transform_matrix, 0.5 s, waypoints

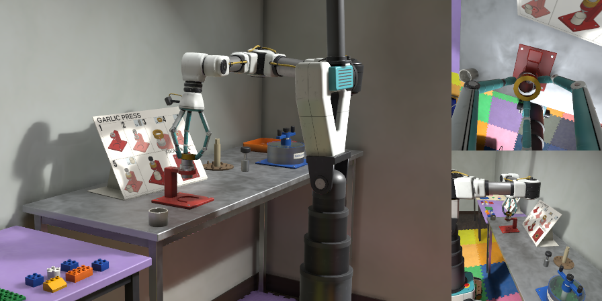R 448 107 156, 0 14 -99, -29 -95 -14, 51, tips 0 -32 199, 29 16 199, -27 16 199. Base. Camera -744 1829 551, 51 -84 -18, -85 -52 1
matrix: 0.956 -0.293 0.003 0.448 -0.290 -0.946 0.141 0.107 -0.038 -0.136 -0.990 0.156; gripper: 0.051; thumb: 0.000 -0.032 0.199; index: 0.029 0.016 0.199; middle: -0.027 0.016 0.199
base: 0.000 0.000 0.000

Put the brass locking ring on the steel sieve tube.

matrix: 0.956 -0.293 0.003 0.448 -0.290 -0.946 0.141 0.109 -0.038 -0.136 -0.990 0.145; gripper: 0.036; thumb: 0.000 -0.020 0.196; index: 0.013 0.007 0.194; middle: -0.012 0.007 0.195
